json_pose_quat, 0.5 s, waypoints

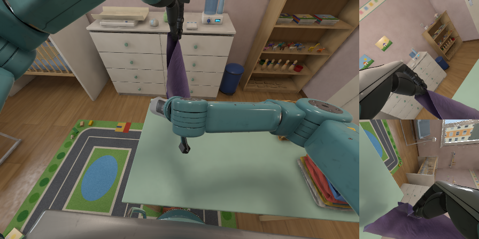R 461 67 1017, 69 -20 -70, 27 96 0, 0, tips 7 40 124, 18 45 123, 4 53 126. L 575 55 1210, 23 -6 -97, -94 24 -23, 0, tips 13 -42 125, 24 -48 125, 4 -51 127. Base. Camera 136 6 1374, 61 5 -79, 9 -100 0
{"right": {"position": [0.461, 0.067, 1.017], "rotation": [0.383, 0.128, 0.913, -0.053], "gripper": 0.000, "thumb": [0.007, 0.040, 0.124], "index": [0.018, 0.045, 0.123], "middle": [0.004, 0.053, 0.126]}, "left": {"position": [0.575, 0.055, 1.210], "rotation": [0.072, -0.609, 0.784, -0.092], "gripper": 0.000, "thumb": [0.013, -0.042, 0.125], "index": [0.024, -0.048, 0.125], "middle": [0.004, -0.051, 0.127]}, "base": [0.000, 0.000, 0.000]}

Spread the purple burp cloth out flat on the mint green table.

{"right": {"position": [0.429, 0.078, 1.040], "rotation": [0.321, 0.118, 0.939, -0.038], "thumb": [0.017, 0.062, 0.117], "index": [0.019, 0.035, 0.119], "middle": [0.005, 0.044, 0.122]}, "left": {"position": [0.576, 0.068, 1.210], "rotation": [0.051, -0.521, 0.848, -0.079], "thumb": [0.017, -0.066, 0.116], "index": [0.020, -0.034, 0.118], "middle": [0.005, -0.041, 0.122]}}
